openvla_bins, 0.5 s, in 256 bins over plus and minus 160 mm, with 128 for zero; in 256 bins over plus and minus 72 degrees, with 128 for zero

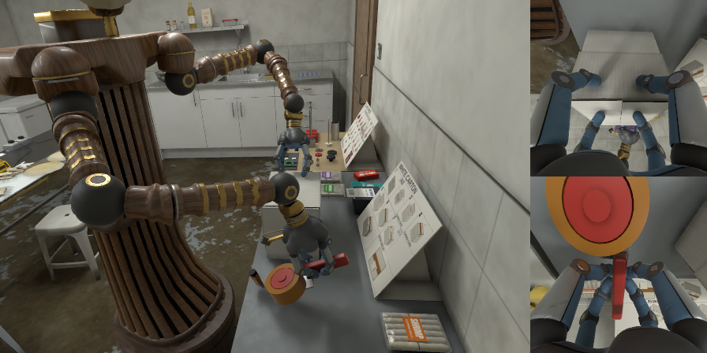R 157 262 962, 39 82 42, 68 -57 46, 22, tips 0 -22 177, 20 6 176, 5 20 175, -18 -6 175. L 112 -11 1315, -1 99 -10, 81 7 58, 90, tips 0 55 179, 55 1 179, -1 -54 179, -55 0 179. Base. Camera 1544, -7 -90 -43

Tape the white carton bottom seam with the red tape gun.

123 74 102 138 160 126 10 128 128 128 127 124 128 126 129 129 128 130 128 128 128 128 128 128 128 116 128 128 128 128 127 128 129 128 128 128 128 128 128 128 128
